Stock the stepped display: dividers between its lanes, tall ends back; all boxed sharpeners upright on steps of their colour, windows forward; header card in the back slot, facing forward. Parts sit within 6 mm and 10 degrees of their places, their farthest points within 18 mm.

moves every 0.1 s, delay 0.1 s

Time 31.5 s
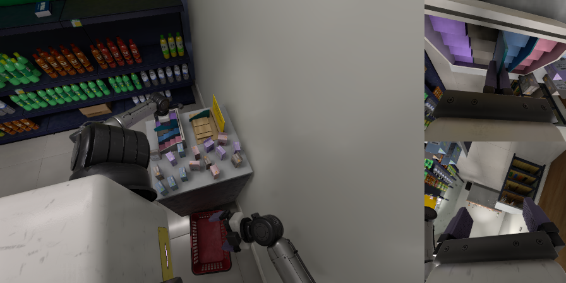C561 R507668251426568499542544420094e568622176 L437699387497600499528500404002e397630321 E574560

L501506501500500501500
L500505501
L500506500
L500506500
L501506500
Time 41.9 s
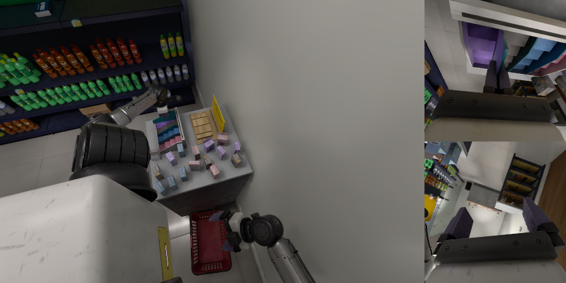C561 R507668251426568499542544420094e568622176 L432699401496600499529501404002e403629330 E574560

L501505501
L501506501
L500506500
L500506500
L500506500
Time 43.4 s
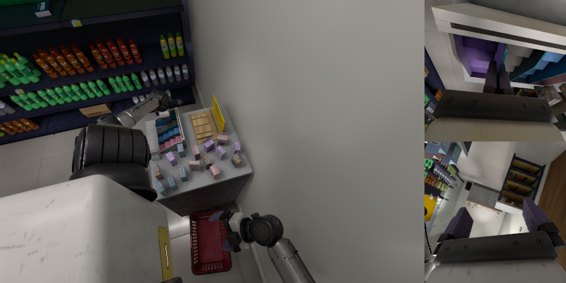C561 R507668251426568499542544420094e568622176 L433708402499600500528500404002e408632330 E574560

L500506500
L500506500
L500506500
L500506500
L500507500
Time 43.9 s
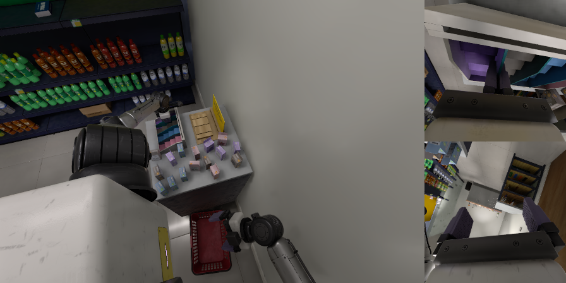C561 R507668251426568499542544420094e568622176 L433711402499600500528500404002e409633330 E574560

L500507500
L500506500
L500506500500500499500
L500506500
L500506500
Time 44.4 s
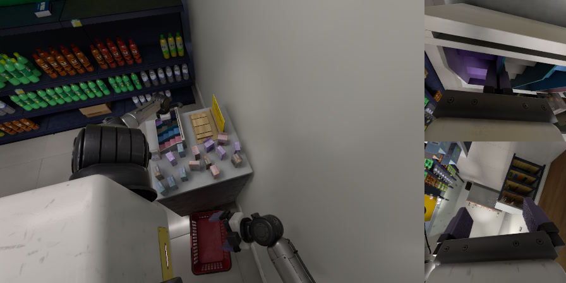C561 R507668251426568499542544420094e568622176 L433714402499600500528500404002e411635331 E574560

hold
L500500500
hold
hold
hold
hold
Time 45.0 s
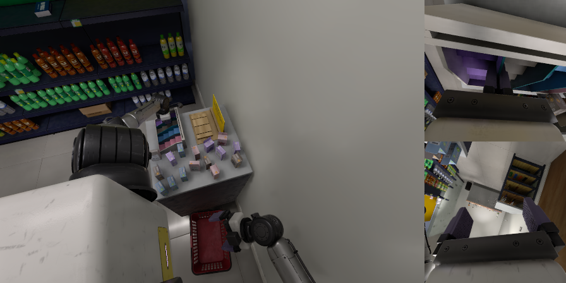C561 R507668251426568499542544420094e568622176 L433714402500600500528500404002e411635331 E574560

hold
L500500500500500500520
hold
hold
hold
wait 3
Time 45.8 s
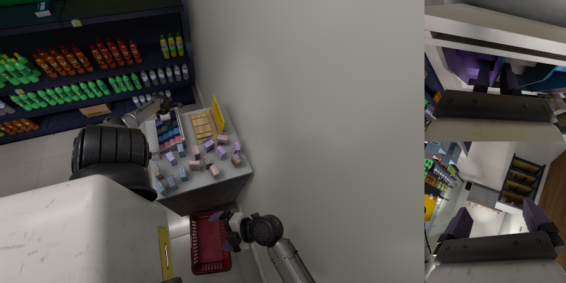C561 R507668251426568499542544420094e568622176 L433714402500600500528500404022e411635331 E574560

hold
L500491500
L500480499
L499467495
L497460486
L494467469
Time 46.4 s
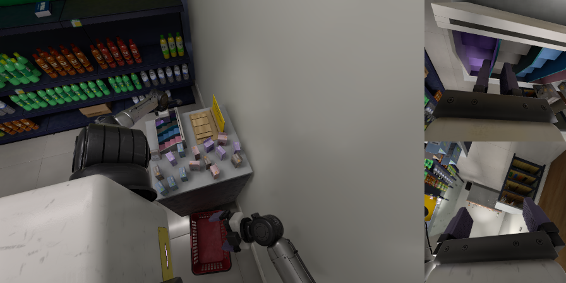C561 R507668251426568499542544420094e568622176 L433706401500600500528500404022e406632329 E574560

L490480453500501500500
L489489444500502500500
L489492443
L489494444499501500500
L489496443499501500500e483502446
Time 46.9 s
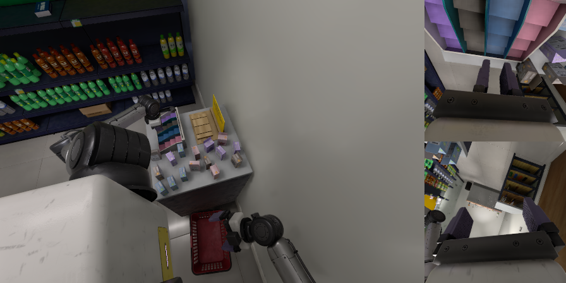C561 R507668251426568499542544420094e568622176 L428695378500600501526501404022e388627310 E574560

L489498443e492510439
L491500445500501500500e500514436
L492503453500502500500e501508446
L494505464e504506457
L495506477e507507471
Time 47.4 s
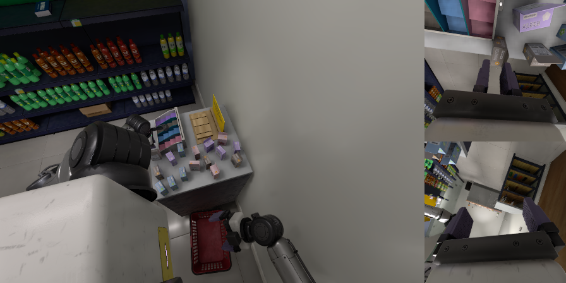C561 R507668251426568498542544420094e568622176 L423694348499600501524501403022e384630280 E574560

L498507488e508509482
L500504496e505506492
L499501499
L499500500
hold
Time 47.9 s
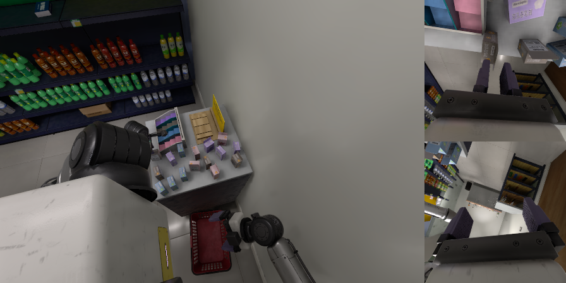C561 R507668251426568499542544420094e568622176 L422696343500600500524500403022e387633271 E574560

L500501500
L500507500500499500500
L500514500500498500497
L501520500
L501522500
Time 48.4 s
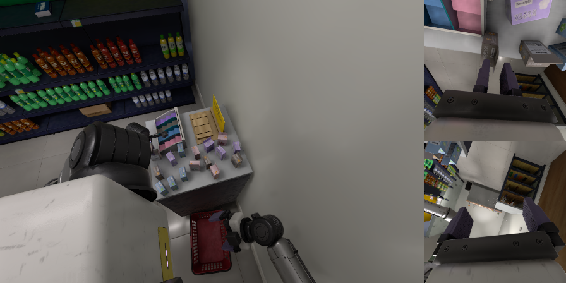C561 R507668251426568499542544420094e568622176 L422699343499600500525500403022e388634271 E574560

L500517500
L500511500500500500497
hold
L500501500500500499497
hold
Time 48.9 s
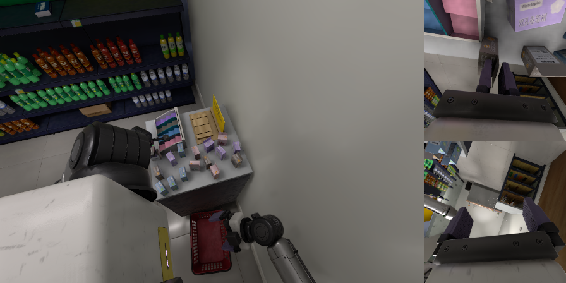C561 R507668251426568499542544420094e568622176 L422706343500600500526500403013e390637272 E574560

L500500500500500500497
hold
L501500500500500500497
L500500500
L500500500500500500497
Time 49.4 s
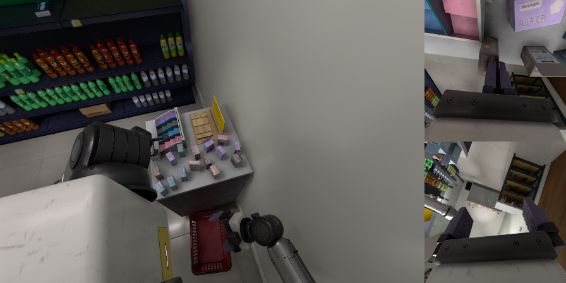C561 R507668251426568499542544420094e568622176 L422706343500600500526500403004e390636272 E574560

L500499500
L500491500
L499480501500499500500
L499465504500497500500e493492500
L500455507500493500500e493492503
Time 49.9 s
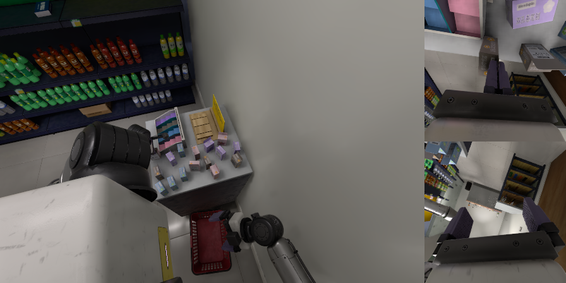C561 R507668251426568499542544420094e568622176 L422701343500600500527500404001e389635271 E574560

L501459513500488500500e496497508
L501469518500483500500
L501479520500481500500
L501486521499481500500
L500490521499480500500
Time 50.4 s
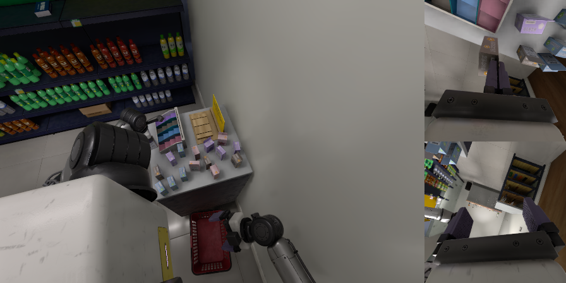C561 R507668251426568499542544420094e568622176 L422683351500600500551500414001e388634276 E574560

L501492521500480500500
L501495520500481500500
L501496520500481500500
L501497520501481500500
L501498520501481501500
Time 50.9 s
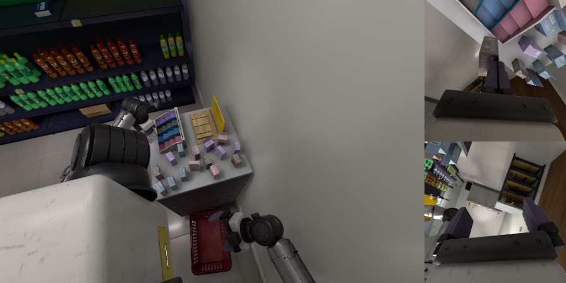C561 R507668251426568499542544420094e568622176 L423680362501600500578499438001e393640285 E574560

L500500520500481501500
L500500521500481500500
L501501521500481500500e518510517
L501502520500481500500
L501503520500481500500
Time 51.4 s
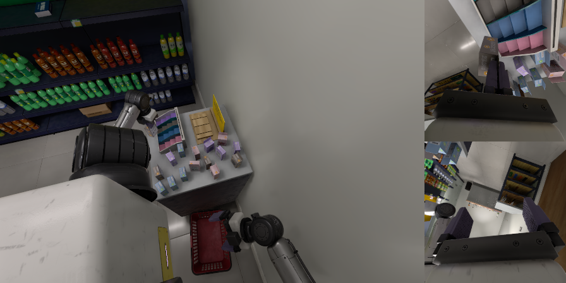C561 R507668251426568499542544420094e568622176 L423680372500600500594500466001e401645294 E574560

L501503520500481500500
L501504521500481500500
L501505520500481500500
L501506520501481501500
L500507519501482501500
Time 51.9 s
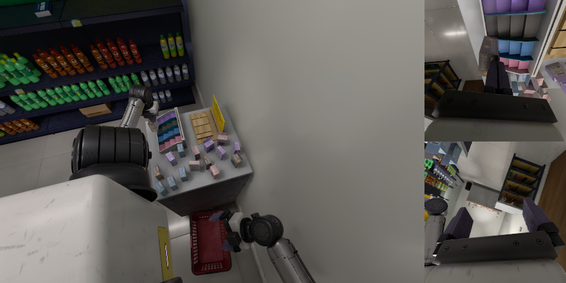C561 R507668251426568499542544420094e568622176 L423682384501600500600499504001e409648304 E574560

L500508516500484500500
L500508513500488500500
L501507509500492500500
L500506505500495500500
L500504502
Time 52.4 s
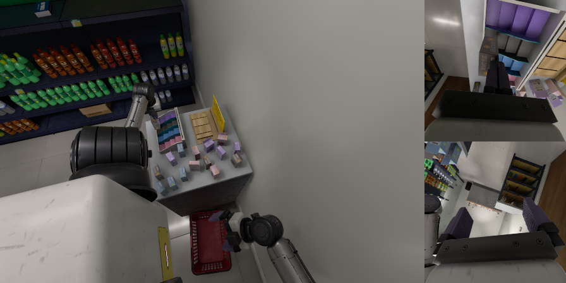C561 R507668251426568499542544420094e568622176 L424686391500600500596500527001e416650310 E574560

hold
hold
L501508500
L501518499
L500527499
L498530499
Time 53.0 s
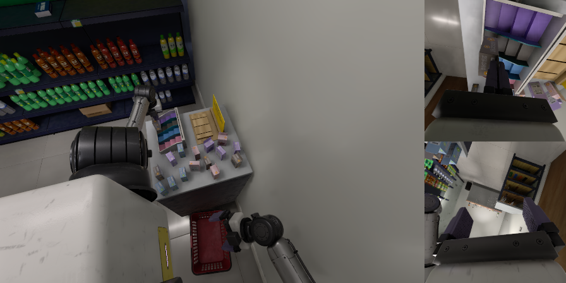C561 R507668251426568499542544420094e568622176 L424689392500600500596500528001e417650310 E574560

L498527500
L499520500
L500513500
L500508500501500500521
hold
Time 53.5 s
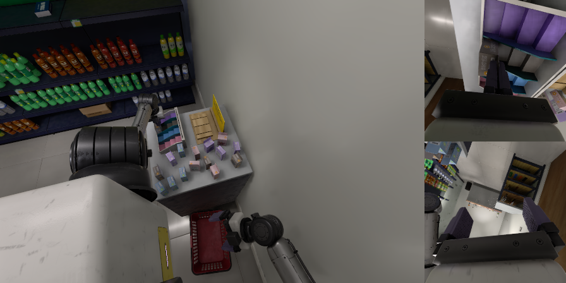C561 R507668251426568499542544420094e568622176 L423703391500600500596500528001e419652310 E574560

hold
hold
hold
hold
hold
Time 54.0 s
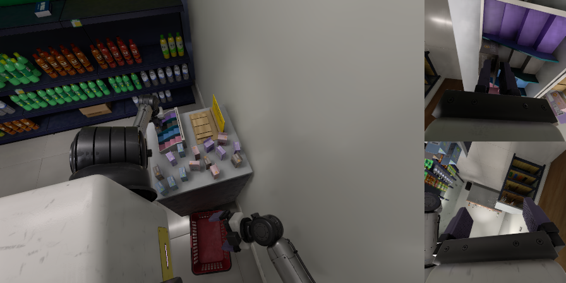C561 R507668251426568499542544420094e568622176 L423704391500600500596500528022e420652310 E574560

hold
L500491500
L501480500500501500500
L507470498500504500500
L516467494500508500500
L528477489499513500500
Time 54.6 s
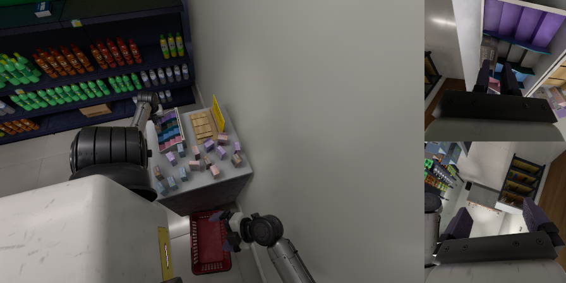C561 R507668251426568499542544420094e568622176 L424698391500600500596500527022e418651309 E574560

L536489486499517500500
L541497484500519500500
L541499484500520500500
L541500484500520500500
L541500485500520500500
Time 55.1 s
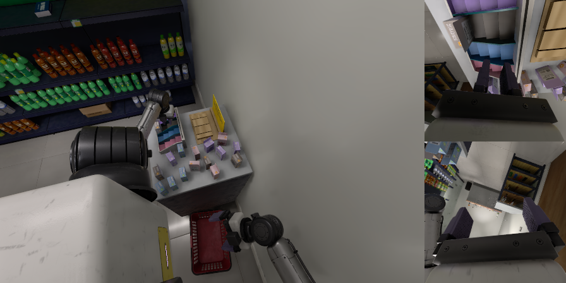C561 R507668251426568499542544420094e568622176 L441690385500600501600500500022e419653306 E574560

L541501485499520499500
L541501485499520499500
L542501485500520500500
L541502484500519500500
L541503484500520500500
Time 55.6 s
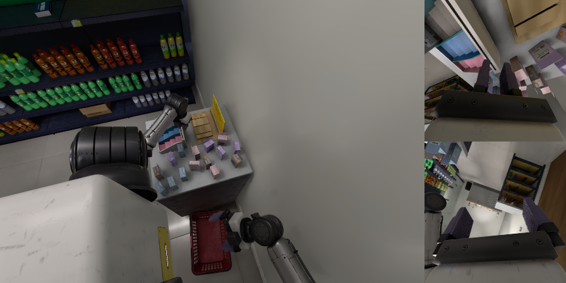C561 R507668251426568499542544420094e568622176 L465690376500600500591500460022e422654307 E574560

L540504485500520500500
L540505485500519499500
L539506485500518499500
L534507487500516500500
L526507490500513500500
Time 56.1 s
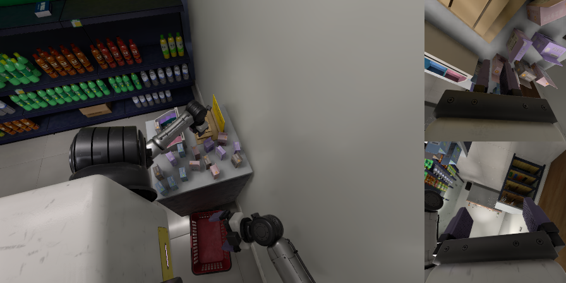C561 R507668251426568499542544420094e568622176 L486693367500600500572500430022e428655310 E574560

L517507494499509500500
L509507496499505500500
L504504499
hold
L500500500
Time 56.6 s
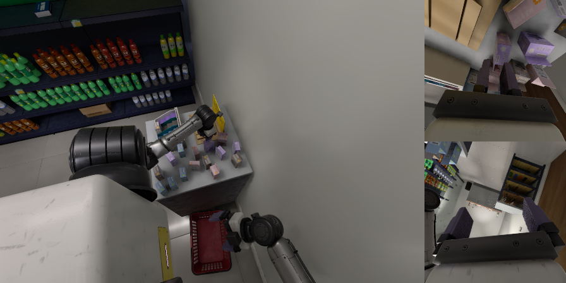C561 R507668251426568499542544420094e568622176 L495696364500600500560500420022e432655312 E574560

L500500500
L500501500
L500507500
L500514500500499499497
L500520500
L500521500
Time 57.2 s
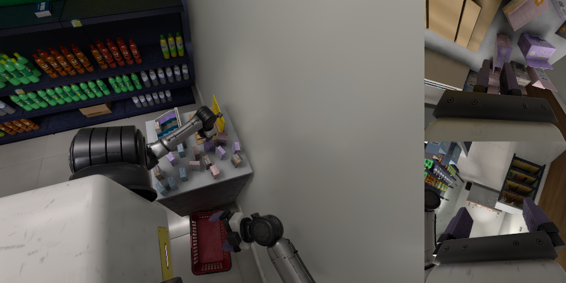C561 R507668251426568499542544420094e568622176 L495699364500600500561500421022e432656312 E574560

L500517500
L500511500
L500505500501500500497
hold
L500500500500500500497
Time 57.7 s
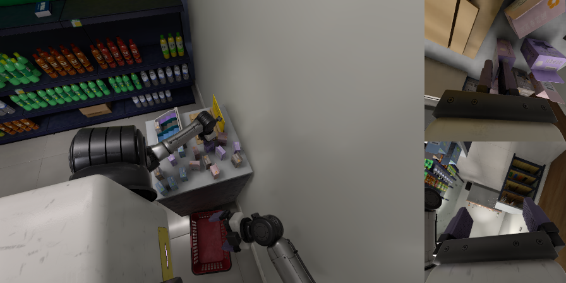C561 R507668251426568499542544420094e568622176 L495706364501600500561500421016e433657310 E574560

L500500500
L500500500500500500497
hold
L500500500500500500497
hold
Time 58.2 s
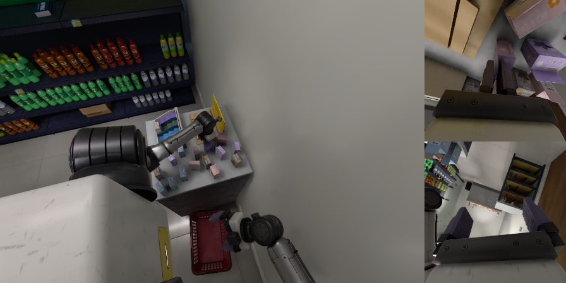C561 R507668251426568499542544420094e568622176 L495707364501600500561500421010e433657310 E574560

L500498500500500500497
L499490500
L498479501500501500500e498499502
L494465504500504500500
L489455506500508500500
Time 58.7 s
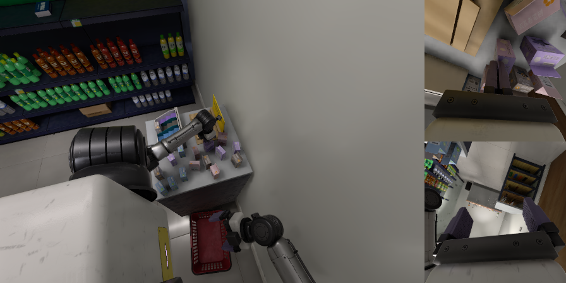C561 R507668251426568499542544420094e568622176 L494702364501600500561500421001e432656311 E574560

L481455511500514500500
L476461514500518501500
L474470514500519501500
L474477515500519500500e467471523
L473483515499520500500e466469521
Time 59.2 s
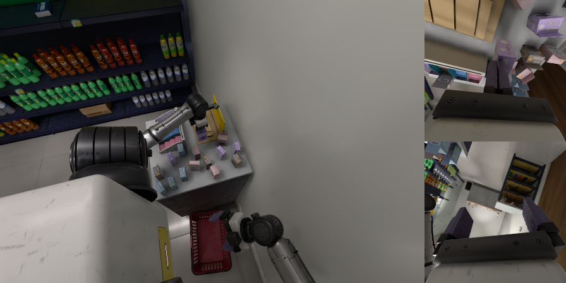C561 R507668251426568499542544420094e568622176 L486682369500600501542501409001e421648319 E574560

L473485516500520500500
L474488514500520500500
L474490513500520500500
L473491515500519500500
L473493515500519500500
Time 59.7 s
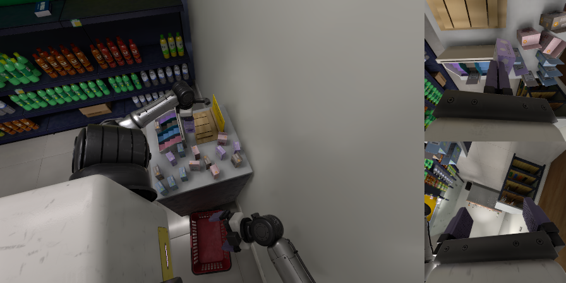C561 R507668251426568499542544420094e568622176 L472674377500600500506500400001e406634327 E574560

L473495515500519500500
L473495514500519500500
L473496515500520500500e488487500
L474497515500520501500e491491498
L474498514500520500500
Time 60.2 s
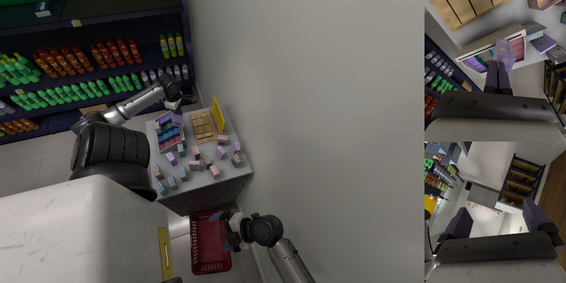C561 R507668251426568499542544420094e568622176 L456670385501600500467500406001e398625328 E574560

L473499514500520500500
L473499515501519500500
L474500515501519500500
L473501515500520500500e495494500
L473502514500520501500e497497500
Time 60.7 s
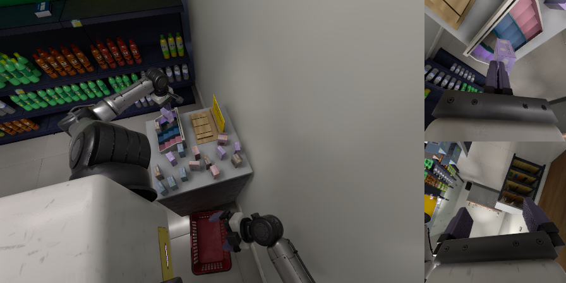C560 R499665253426568499541544420094e559619177 L436667394501600500438500421001e385615330 E574560

L474502514500519500500e500502498
L474503514500519500500e500501499
L474505514500520500500e499497502
L474506514501519501500e500498502
L478506512501516500500e504504501
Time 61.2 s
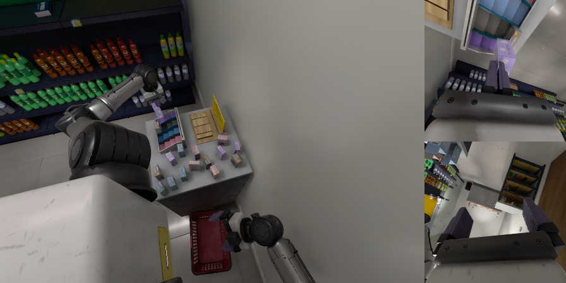C561 R507668251426568499542544420094e568622176 L428671401501600499413500452001e392617328 E574560

L483507509500513500500e504504501
L488507506500509501500
L493505505500505501500
L497503502500502500500
hold
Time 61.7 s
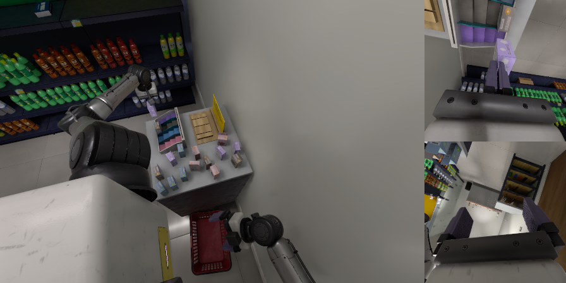C561 R507669251426568499542544420094e568622176 L419675405500600499404500471001e393618329 E574560

hold
hold
L501506500
L502515500
L502526500500501500500
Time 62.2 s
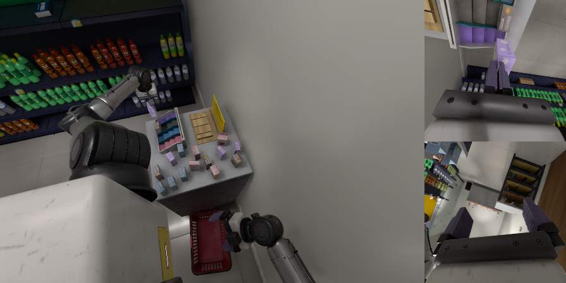C561 R507669251426568499542544420094e568622176 L419677405500600499404500471001e393618329 E574560

L501533500
L500537500500500500500
L500536500
L499532500
L498527500
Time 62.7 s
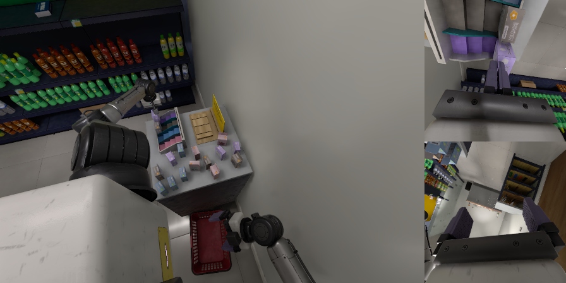C561 R507668251426568499542544420094e568622176 L420695406500600499404500472001e399624330 E574560

L498520499
L499514499
L500509500
L500507500500500500521
hold
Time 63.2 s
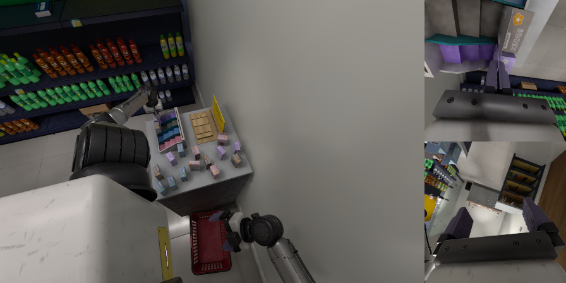C561 R507668251426568499542544420094e568622176 L419704405500600499404500472001e403628331 E574560

hold
hold
hold
hold
hold
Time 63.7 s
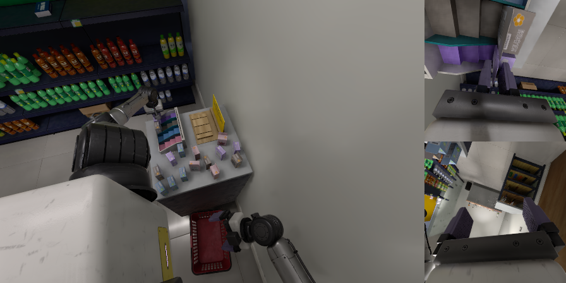C561 R507669251426568499542544420094e568622176 L419704405500600499404500472021e404628331 E574560

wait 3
L500491501
L500481499
L501470492
L503467481500499500500e476493480
L506476464500498500500
